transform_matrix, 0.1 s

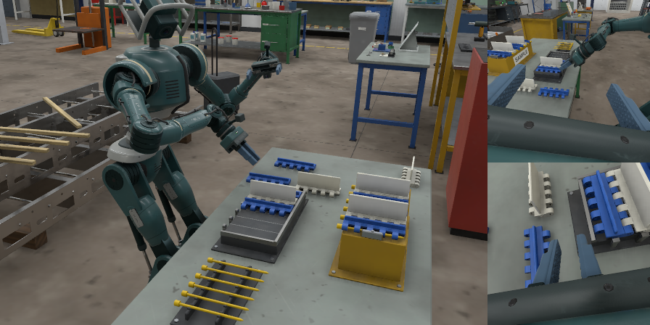R 483 -159 115, 76 1 -65, 1 -100 -1, 23. L 374 248 319, 18 -98 -11, -96 -16 -22, 110. Base. Camera 953 -1581 709, -31 87 -37, 94 34 2
right matrix: 0.651 0.014 0.759 0.483 0.004 -1.000 0.014 -0.159 0.759 -0.006 -0.651 0.115; gripper: 0.023
left matrix: -0.200 -0.962 0.185 0.374 -0.151 -0.156 -0.976 0.248 0.968 -0.223 -0.114 0.319; gripper: 0.110
base: 0.000 0.000 0.000

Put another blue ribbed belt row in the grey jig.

right matrix: 0.614 0.024 0.789 0.471 0.007 -1.000 0.024 -0.112 0.789 -0.009 -0.614 0.108
left matrix: -0.200 -0.962 0.185 0.374 -0.150 -0.156 -0.976 0.248 0.968 -0.223 -0.113 0.319
